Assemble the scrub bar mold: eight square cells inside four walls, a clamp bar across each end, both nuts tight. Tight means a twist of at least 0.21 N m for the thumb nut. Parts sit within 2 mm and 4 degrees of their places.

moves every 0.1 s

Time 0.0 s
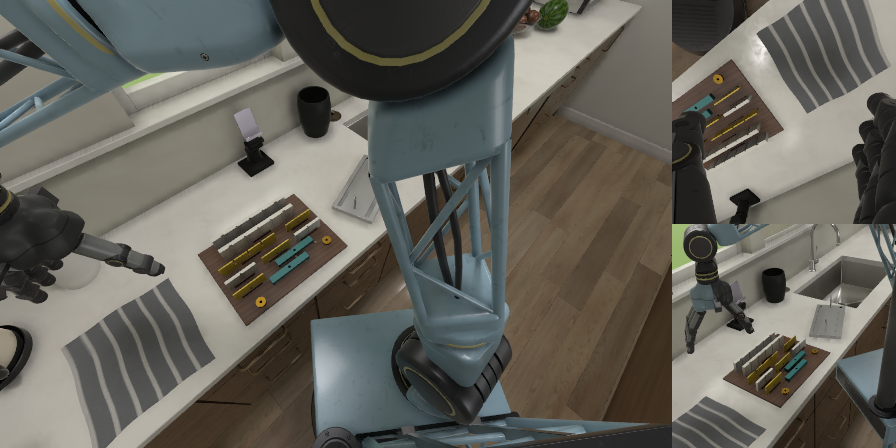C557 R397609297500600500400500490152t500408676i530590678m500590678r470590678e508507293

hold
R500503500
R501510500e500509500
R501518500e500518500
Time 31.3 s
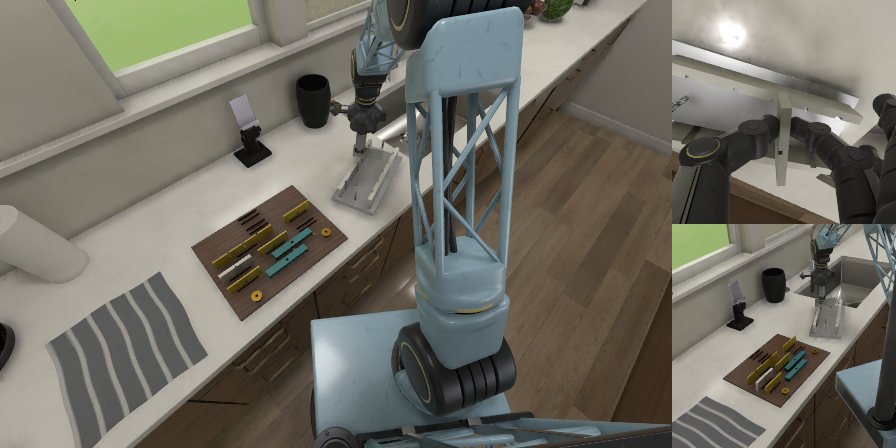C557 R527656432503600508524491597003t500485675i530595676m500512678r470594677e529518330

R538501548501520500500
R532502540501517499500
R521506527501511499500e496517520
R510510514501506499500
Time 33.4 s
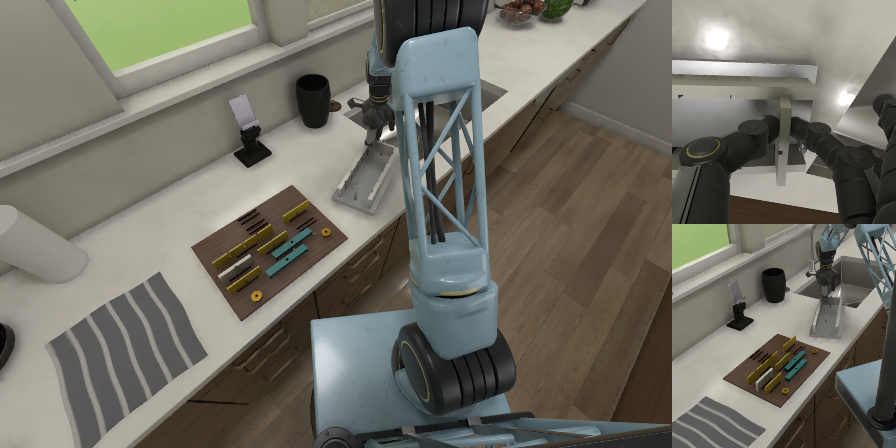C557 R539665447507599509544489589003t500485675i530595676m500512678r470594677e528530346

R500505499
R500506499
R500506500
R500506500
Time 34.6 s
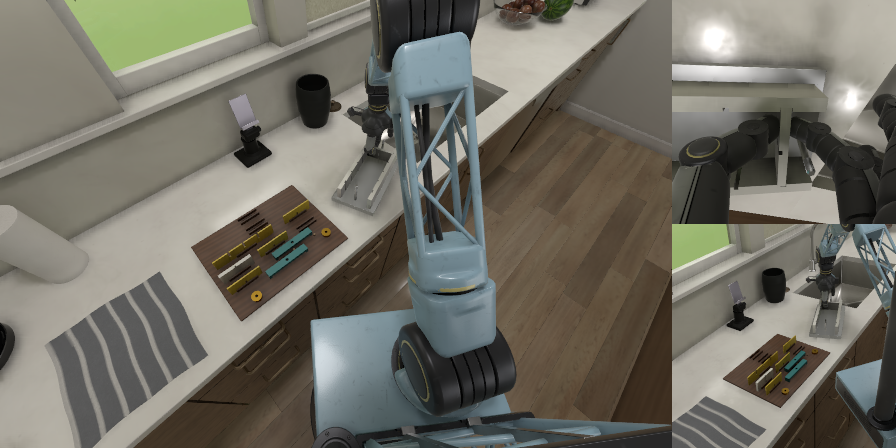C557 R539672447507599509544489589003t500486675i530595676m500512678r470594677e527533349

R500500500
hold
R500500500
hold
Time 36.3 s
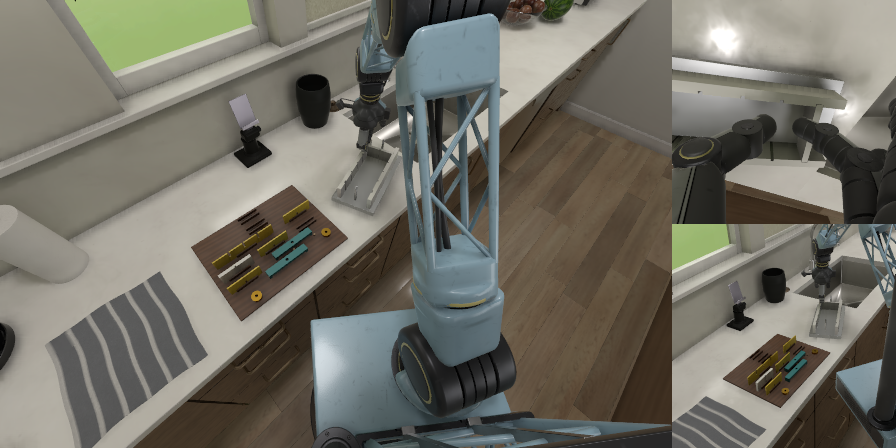C557 R527657434504599510533489594017t500480675i530611668m500520678r470610669e526520333

R452497447498485500500i500509493r500511492
R452500446498485500500r500505496
R452500447499486500500i500506495
R451500446498486501500r500505496
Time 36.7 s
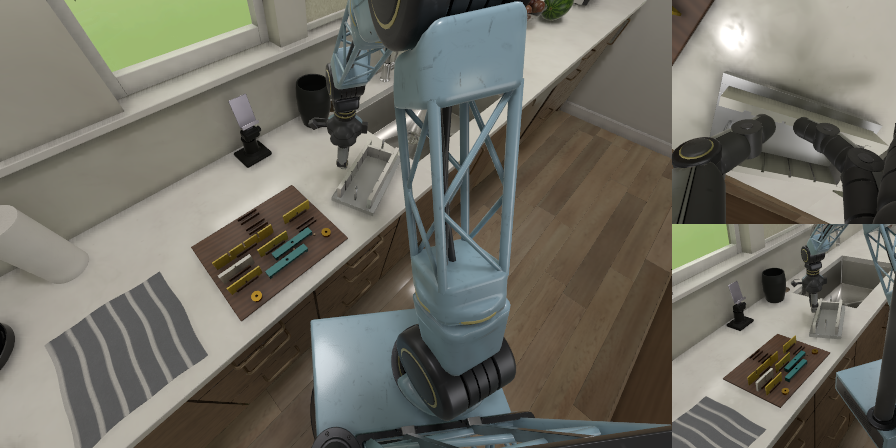C557 R507656413503600510513490599017t500479675i530617664m500520678r470619662e523513319

R452500446498486501500i500505496r500505495
R452500447498485500500i500505496r500505495
R452500447498485500500i500505496r500505496
R451499447498485500500i500504496r500503497
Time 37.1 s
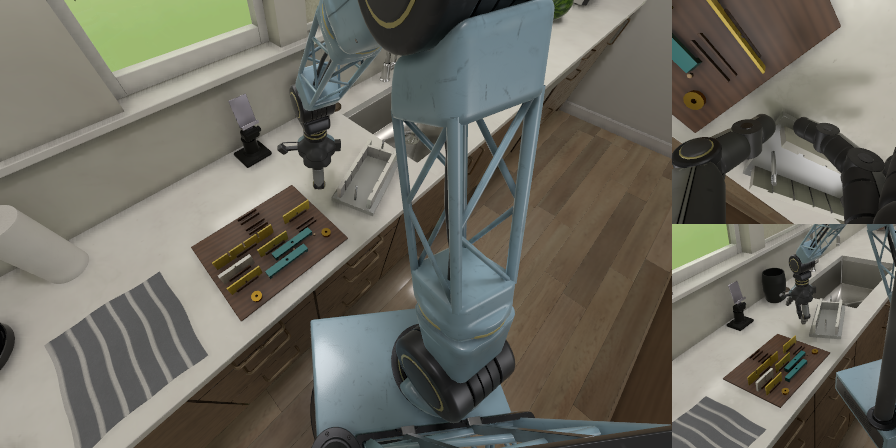C557 R487656391501600508492492599017t500479675i530621660m500520678r470620661e521508308

R452500446498486501500i500503497r500505496
R452500446499486500500r500502498
R452500446499485500500
R452499447498485500500
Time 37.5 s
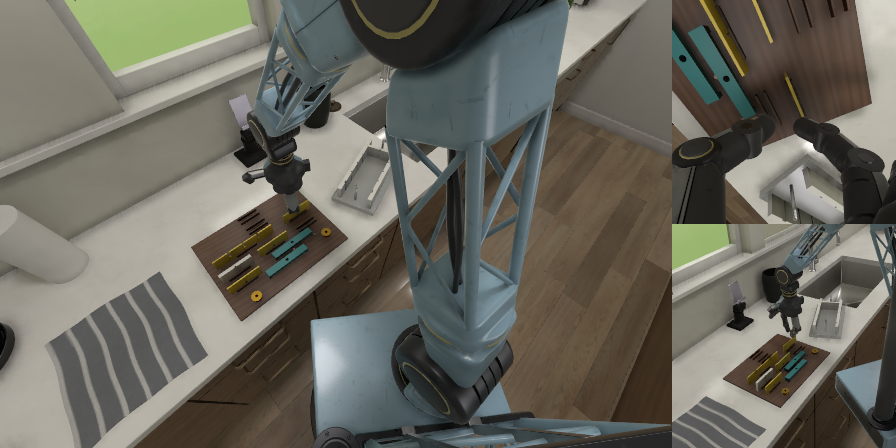C557 R467656370499600507472493596017t500479675i530624657m500520678r470624657e518505299

R452500447498485500500
R452500447498485500500
R451500446498486501500
R452501446498486501500
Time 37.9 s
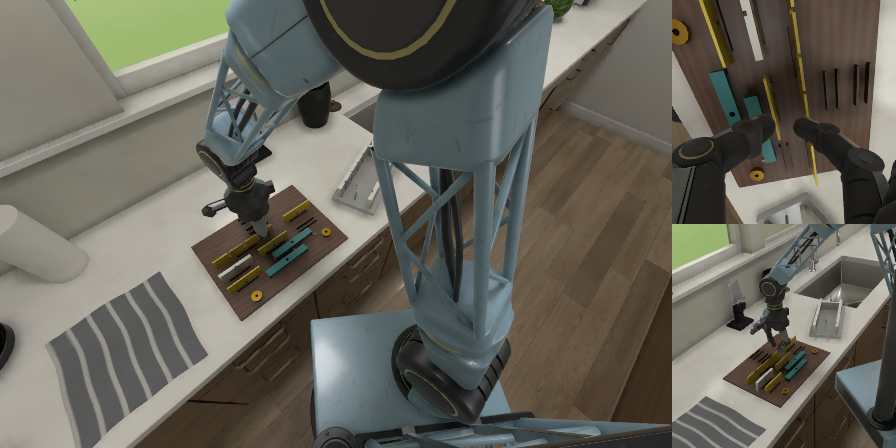C557 R448656348498600505453495588017t500479675i530624657m500520678r470625657e513505294

R453504448498486500500
R458514453499487500500
R464524460499489500500
R477525474499493500500
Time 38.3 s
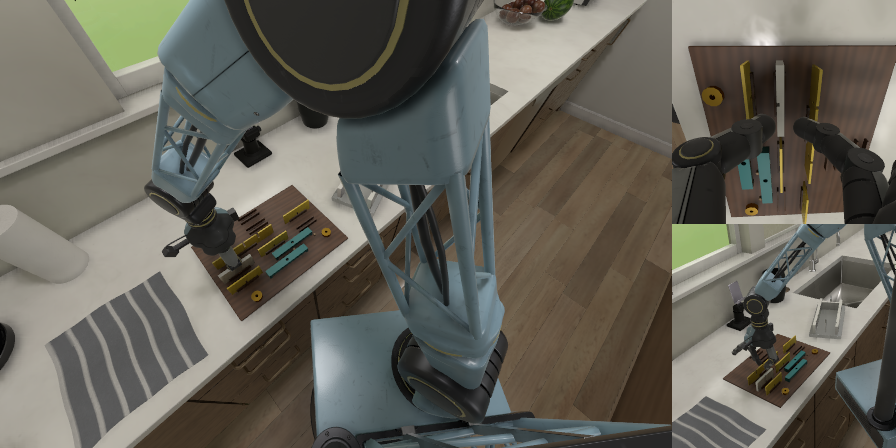C557 R430661329498600504437496578017t500479675i530624657m500520678r470625657e503508292

R487518486499496501500
R496509495
hold
hold
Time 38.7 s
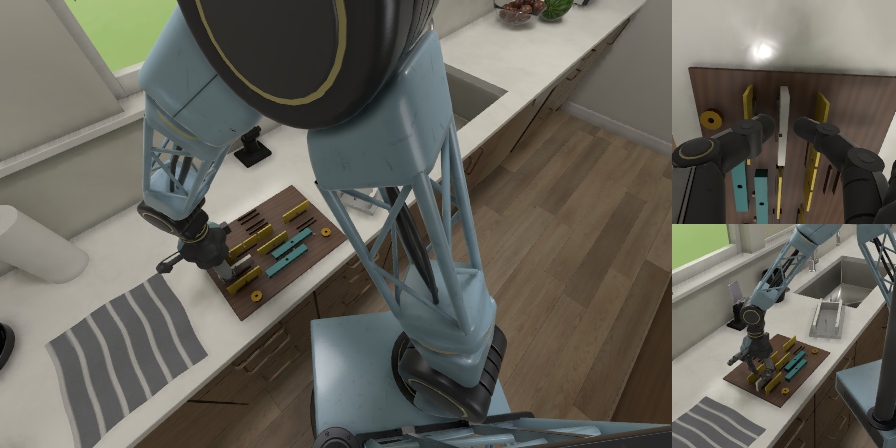C557 R426666325498600503435496576017t500479675i530624657m500520678r470625657e499510294

hold
hold
hold
R501503502
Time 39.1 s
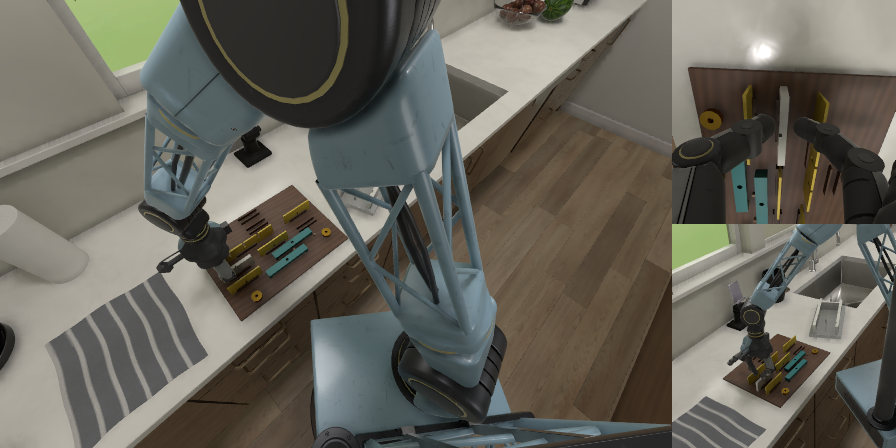C557 R426666326497600503435496576017t500479675i530624657m500520678r470625657e499510294

R501507503
R501513503
R500517501
R500517500
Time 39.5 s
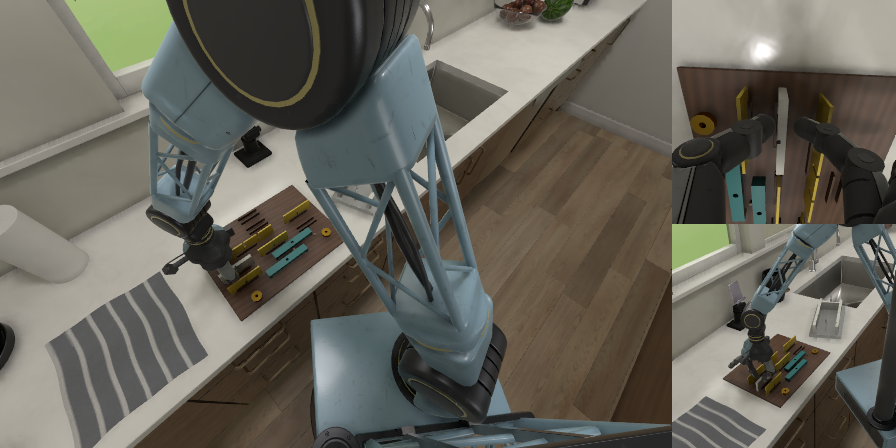C557 R427672326498600503435496576017t500479675i530624657m500520678r470625657e496512296

R500515499
R500509500
R500503500
hold
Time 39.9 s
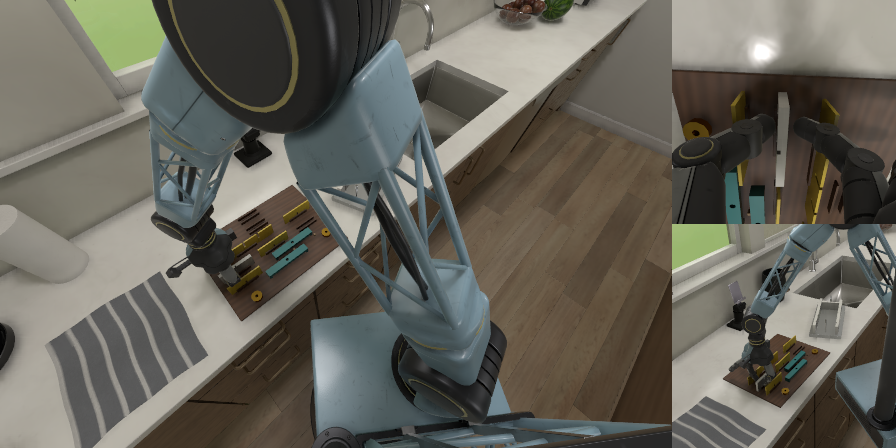C557 R427675326497600503435496576017t500479675i530624657m500520678r470625657e493514297

hold
hold
Rt500501500m500499500
Rt500504500m500496500
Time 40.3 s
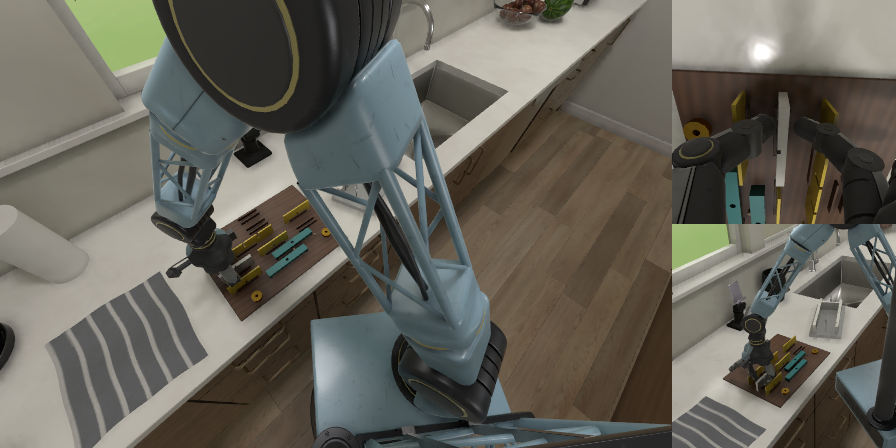C557 R427675326497600503435496576017t500479675i530624657m500520678r470625657e494514297

hold
Rt500504500m500496500
Rt500504500m500496500
Rt500504500m500496500
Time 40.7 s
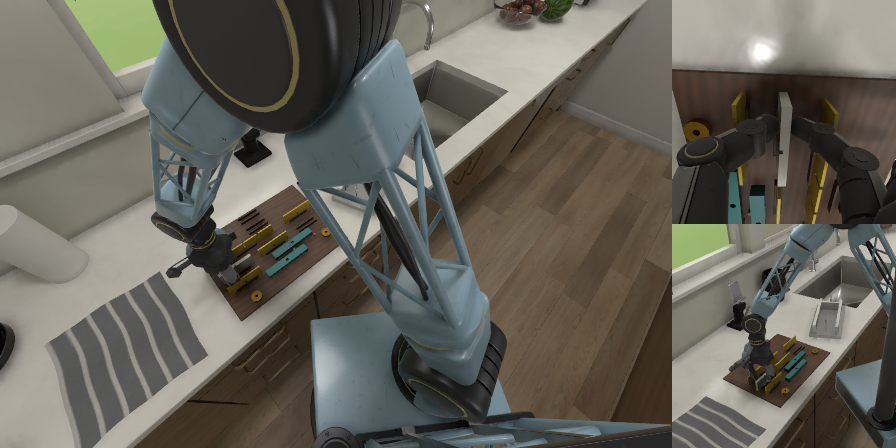C557 R427675326497600503435496576008t500484675i530624657m500515678r470625657e494514297

Rt500504500m500495500
Rt500504498i500499501m500492497r500499501
Rt500514493i500494505m500476488r500494505
Rt500524487i500493506m500463477r500493506
Rt500526486i500492506m500461475r500493506
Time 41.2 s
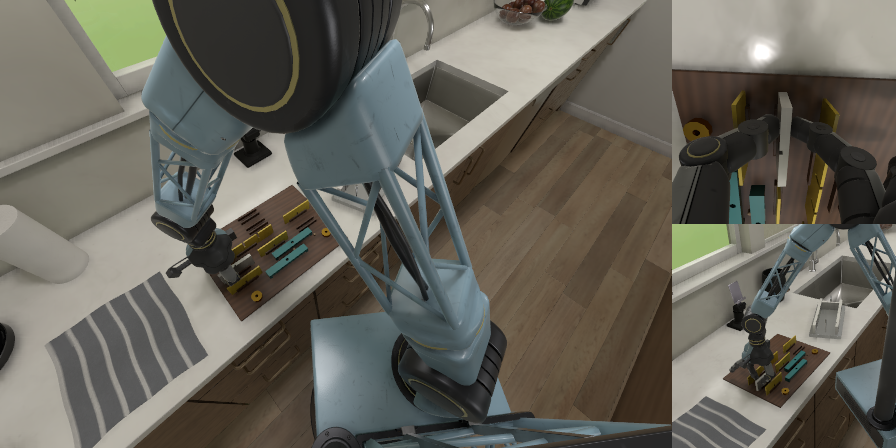C557 R427675326497600503435496576004t500486675i530620661m500513677r470620661e494514297

Rt500526486i500492506m500460475r500492506
Ri500492506m500461476r500492506
Ri500492505r500492506
Ri500492505r500492505
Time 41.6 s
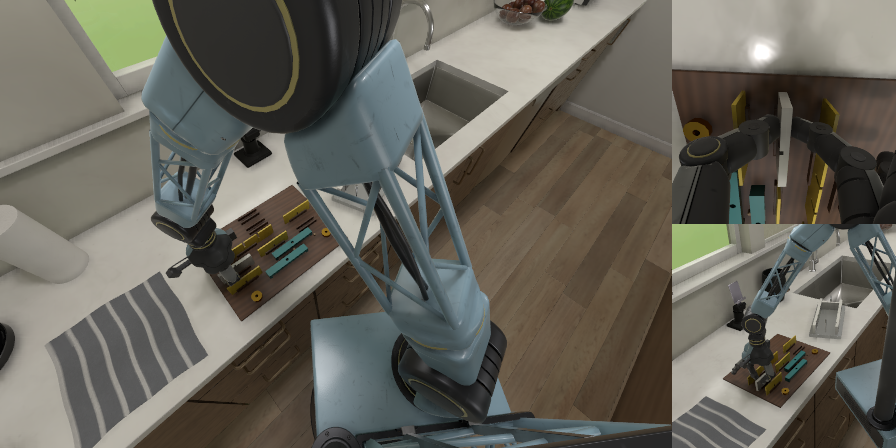C557 R427675326497600503435496576003t500486674i530611667m500513677r470612667e494514297

Ri500492505r500492505
R500496500i500492505r500493504
R501489500i500492505r500493504
R505475503500497500500i500493504
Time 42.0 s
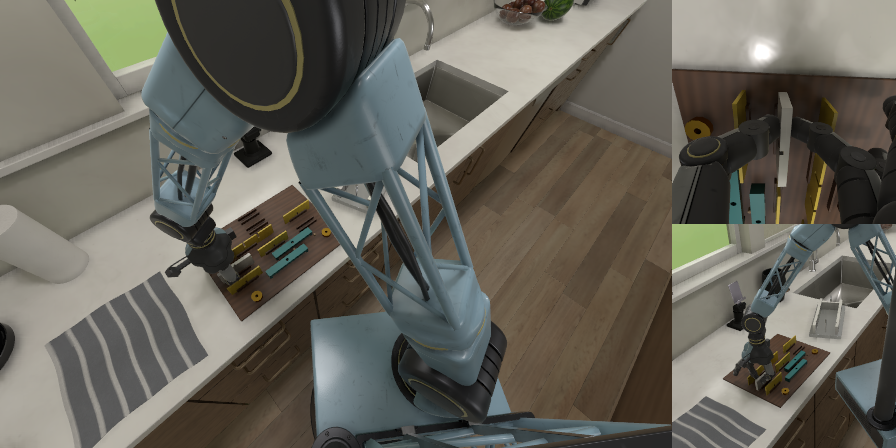C557 R427673326498600503435496576003t500486674i530602673m500513677r470603673e495513296

R511459508501493500500
R523448516501488500500r500497501
R536445525500481500500
R544449531500476500500i500499500r500497501
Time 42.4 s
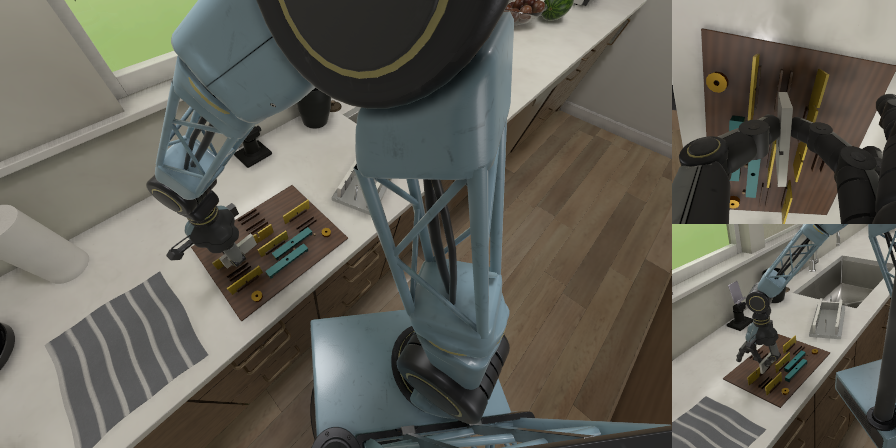C557 R435654332496600503423495564003t500486674i530598676m500513677r470598675e512505292

R547456534500474500500r500496501
R547463534500474500500
R547473534500474500500i500498501r500498501
R548485534500474500500
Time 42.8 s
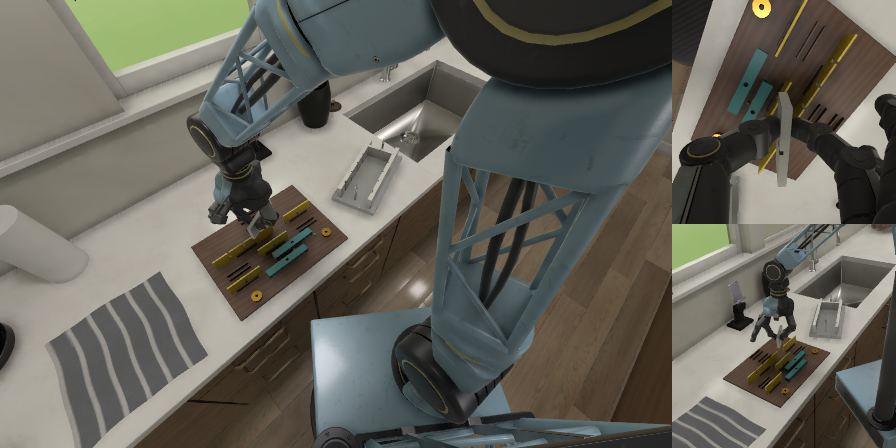C557 R454639345494600502405494532003t500486674i530596676m500513677r470594676e529500285

R547495534501474499500
R547499534501474499500
R546500534501474500500
R547500534500474500500
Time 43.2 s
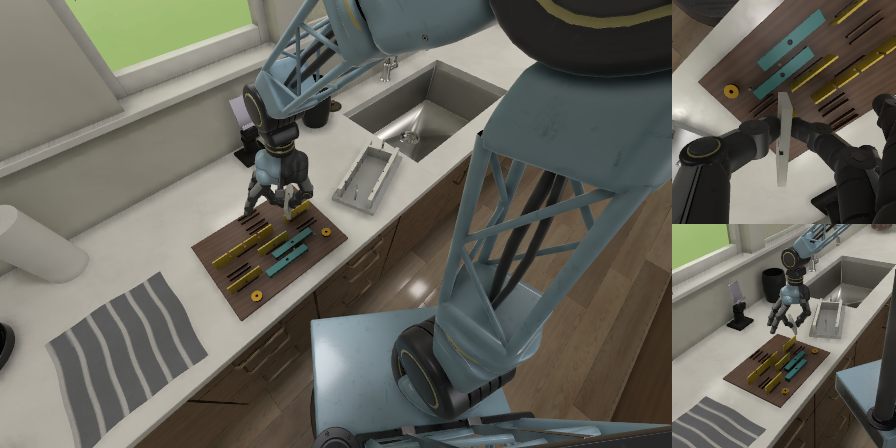C557 R473638359493600500400493496003t500486674i530595677m500513677r470595676e535499286

R548500534500473500500
R548500535500473500500
R549500535501472500500
R549500536501472500500
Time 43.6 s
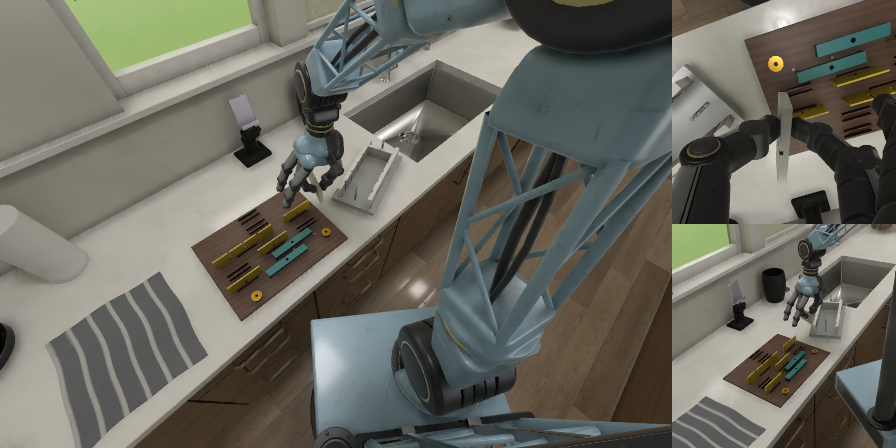C557 R493638372493600497409492459003t500486674i530595677m500513677r470595676e538500291

R551501536501471500500e505504519
R552502537500471500500e505506522
R551507537500471500500e507508528
R549520536500472499500
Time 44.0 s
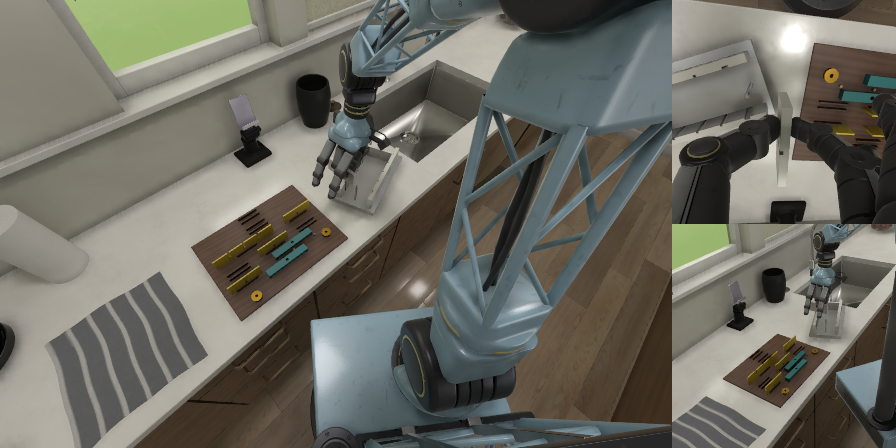C557 R514639387494600494433491426003t500486674i530595677m500513677r470595676e541502300

R544534532501475499500
R530543522501483500500
R516542512501491500500
R505532504
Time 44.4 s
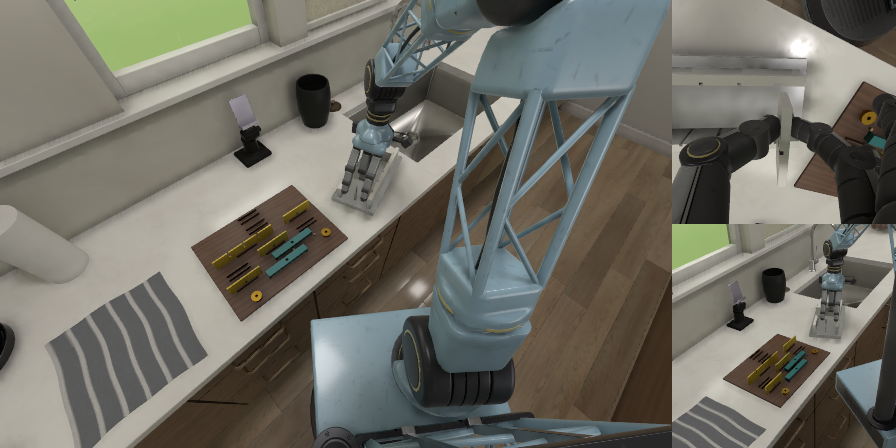C557 R527654396495600492454491411003t500486674i530595677m500513677r470595676e545508316

R500519500
R499507499
hold
hold
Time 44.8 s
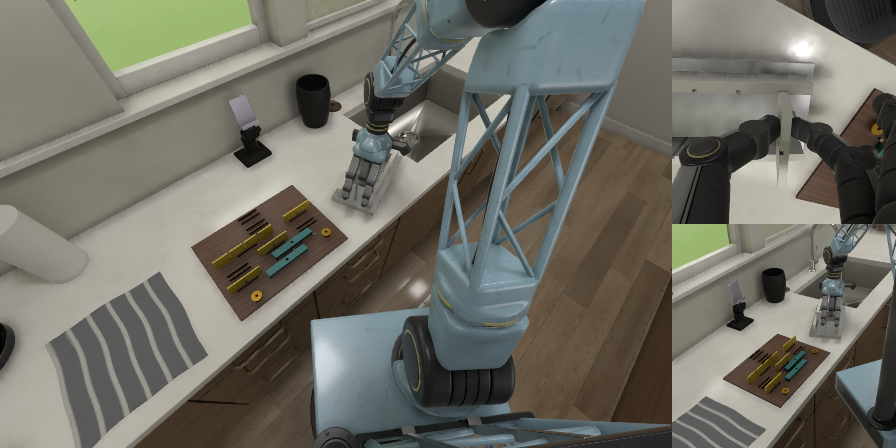C557 R527659396496600493455492411003t500486674i530595677m500513677r470595676e545510319

hold
R499500500
R499502501499500501500
R499504502
R500505501499500501500
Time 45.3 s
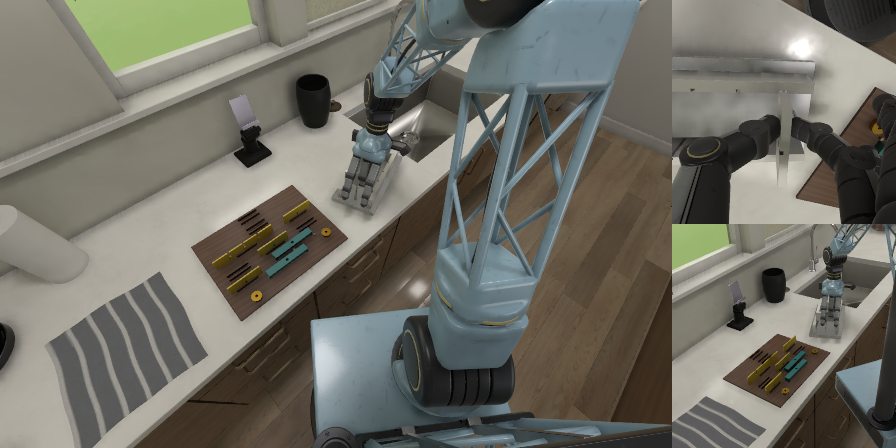C557 R527660397495600492455490411003t500486674i530595677m500513677r470595676e545510320

R500505500
R500505500
R500506500
R500506500
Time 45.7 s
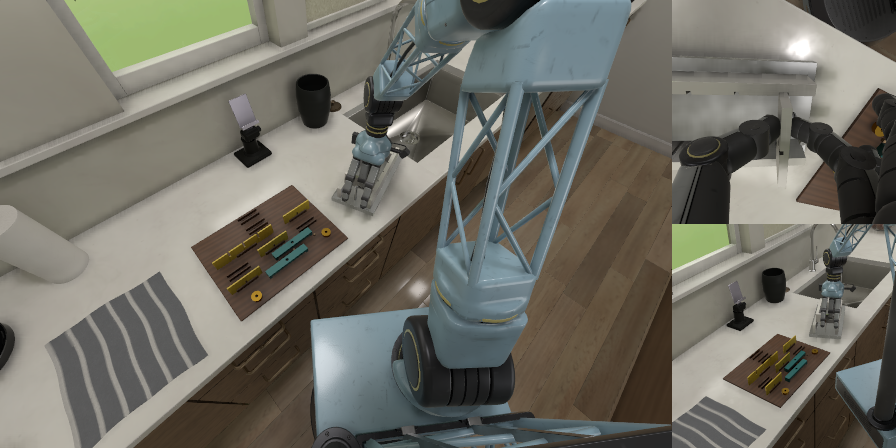C557 R527662396495599491455490411003t500486674i530595677m500513677r470595676e545511322

R500506500
R500506500
R500506500
R501506500
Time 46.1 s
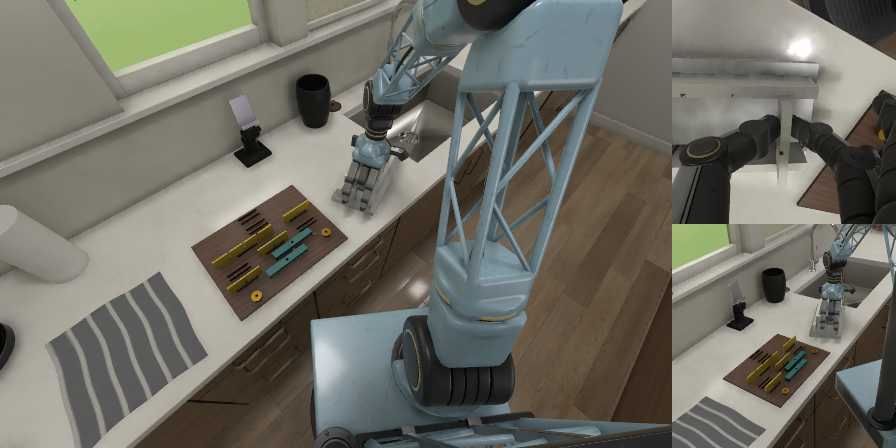C557 R527665397494599492455490411003t500486674i530595677m500513677r470595676e545512323

R501506500
R500506500
R500506500
R500506500
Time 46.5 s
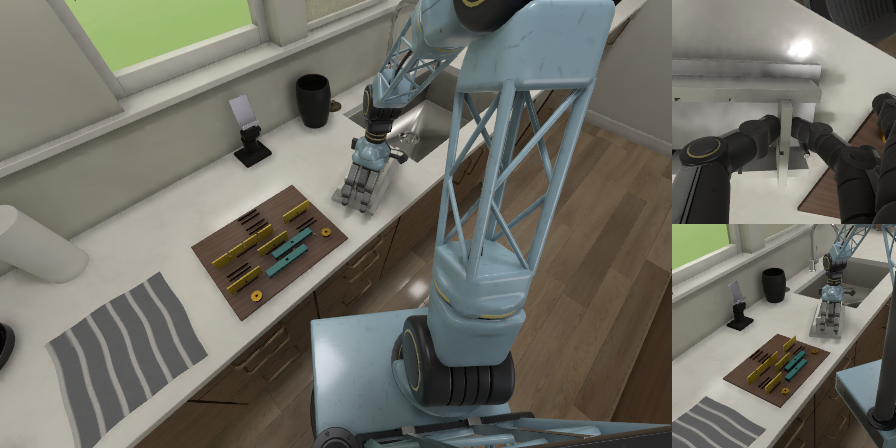C557 R527667396495599492455490411003t500486674i530595677m500513677r470595676e545513325

R500506500
R500506500
R500506500
R500506500
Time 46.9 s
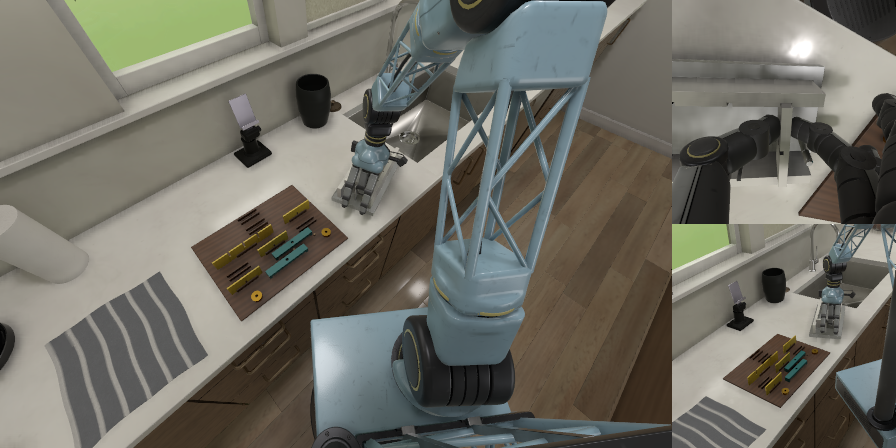C557 R527670396495599492455490411003t500486674i530595677m500513677r470595676e545514327

R500505500
R500506500
R500506500
R500506500
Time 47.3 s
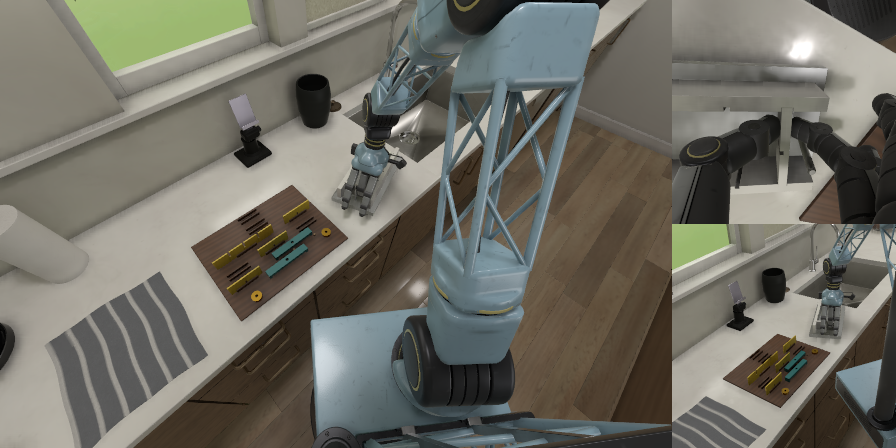C557 R527672396495599492455490411003t500487674i530595677m500513677r470595676e545515329

R500505500
R500500500
hold
hold
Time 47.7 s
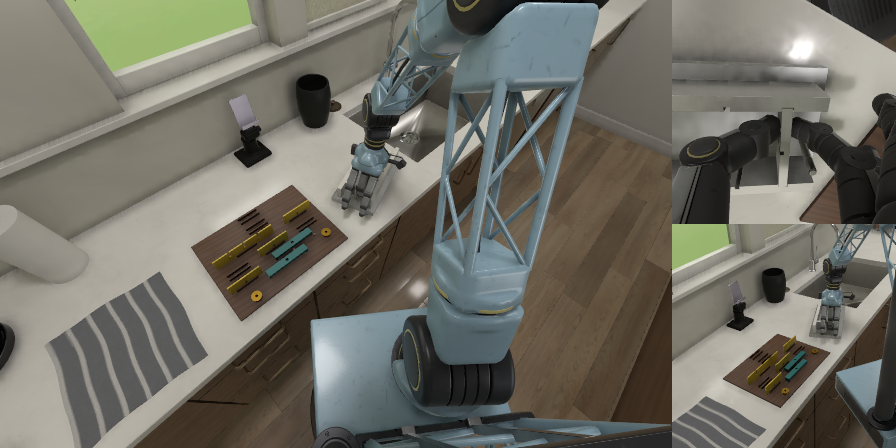C557 R527672397495599492455490411003t500487674i530595677m500513677r470595676e545515329

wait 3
Rt500518492m500470485
R501500500t500505498m500491497
Rt500499500m500500501
R500499500m500501500
R500494500t500500499
R500485500t500500499m500500499
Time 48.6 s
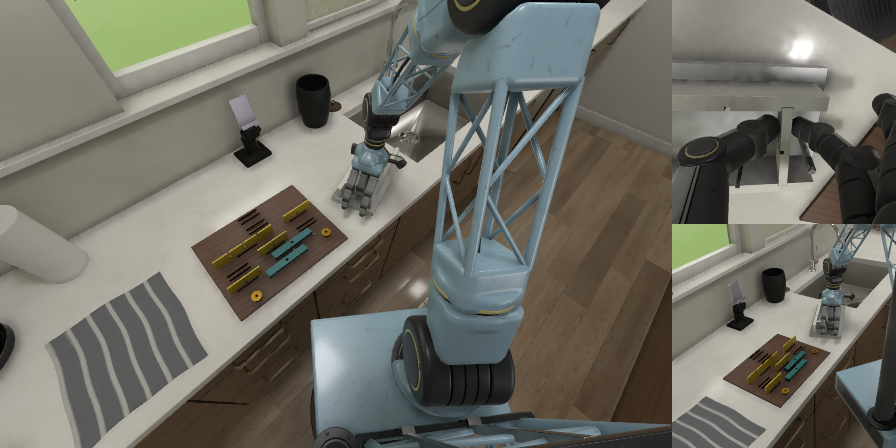C557 R527671396495599492455490411008t500484675i530595677m500515678r470595676e545515328

R498468499500501500500t500499500m500500499
R494455496500504500500t500499500m500500499
R481455489500511500500t500499500
R467465481500519500500i500502499r500502499
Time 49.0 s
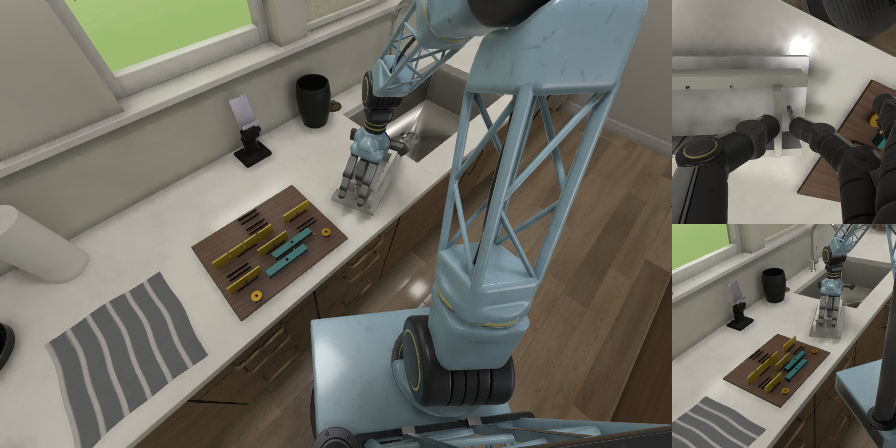C557 R524656395494600493449490415009t500484675i530595677m500515677r470595676e544509317

R453482475500525499500t500498500i500516491m500502500r500515492
R447493471500529499500t500497501i500520488m500502501r500517491
R446499470500530500500i500520487m500502501r500520488
R448500470500530500500i500515489r500516489
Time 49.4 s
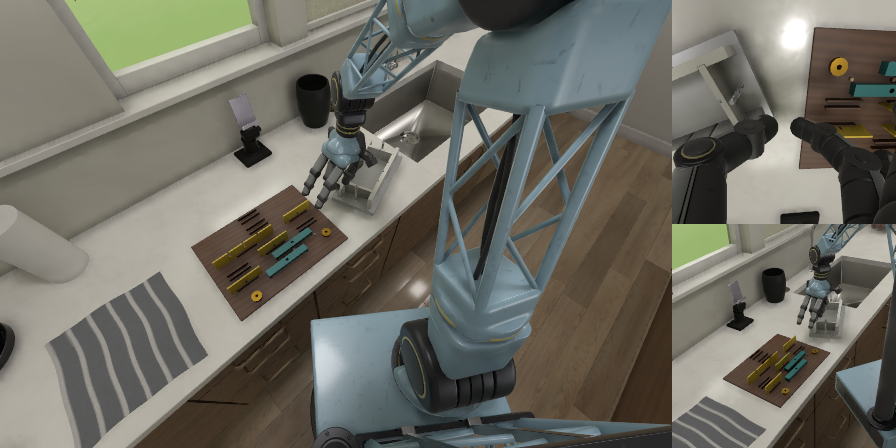C557 R504651384493600496420492440012t500481675i530612667m500517678r470611668e537505306

R450500471499529500500i500511492r500513490
R450500472499529500500i500507494r500508493
R450500473500528500500i500505496r500504496
R451500472500528499500r500502498
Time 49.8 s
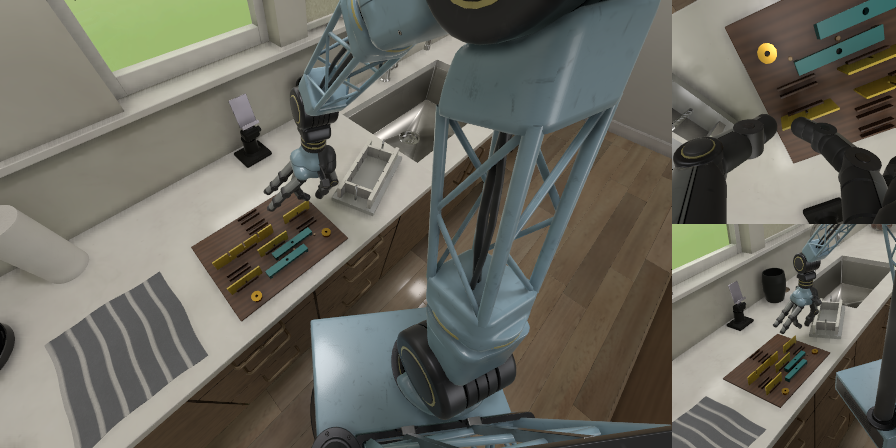C557 R483652373493600499403493477013t500481675i530623658m500517678r470621660e530503300

R451499472499528499500r500505496
R451500473499528500500r500505496
R451500473500528500500e477502489
R451500472500528500500r500501499e475502489
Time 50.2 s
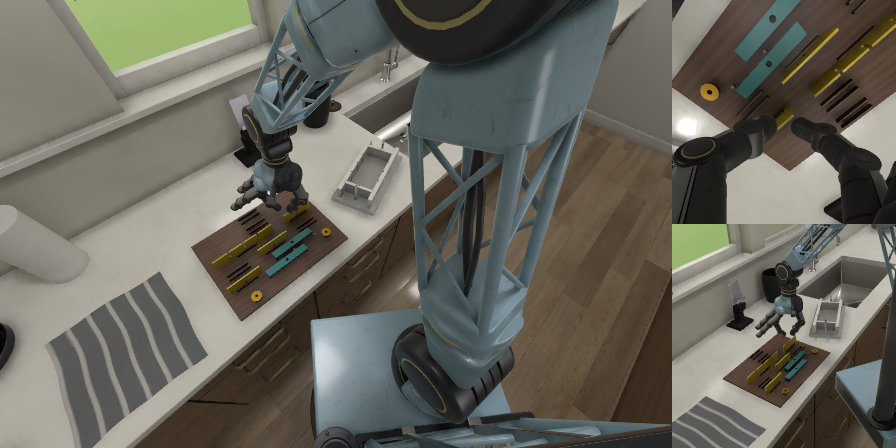C557 R463651363494600501401494516013t500481675i530625657m500517678r470625657e521504296

R449502471499529500500e473504491
R448507471499529500500
R450512472499529500500
R451524473499528500500
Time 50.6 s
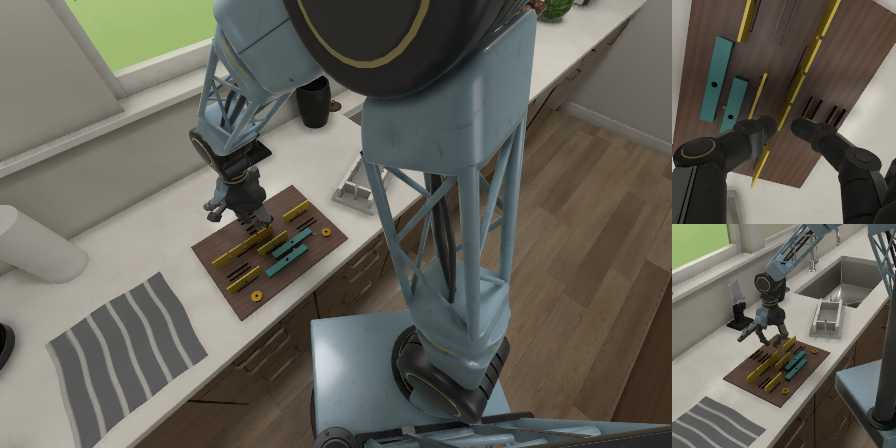C557 R443654352496600503416495554013t500481675i530625657m500517678r470624658e509506294

R454534475499526500500
R467533482499519500500
R482522489500511501500
R495509496
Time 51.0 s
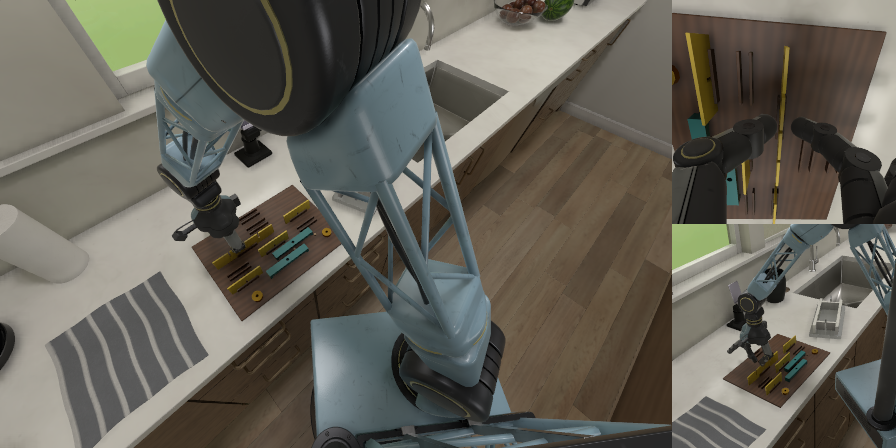C557 R429666344498600503434497575013t500481675i530625657m500517678r470624658e495513295

hold
hold
R501500500500500500500
hold
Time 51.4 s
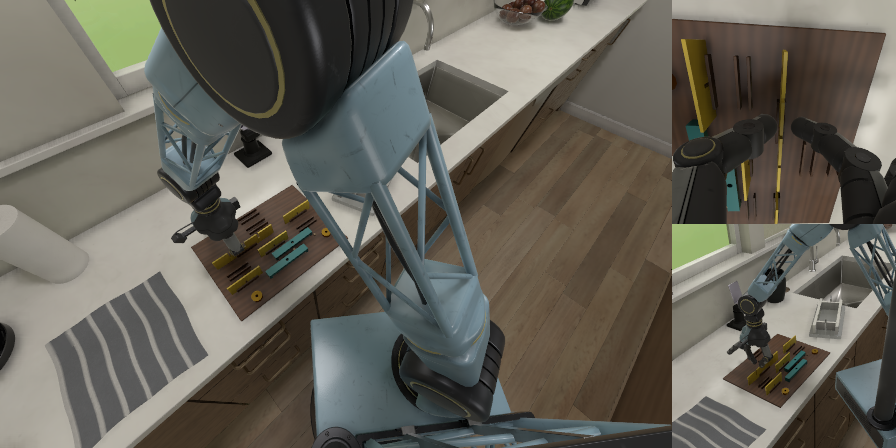C557 R428667344497600503435496576013t500481675i530625657m500517678r470624658e494513295

hold
R502503501
R504506502501500501500
R503512501
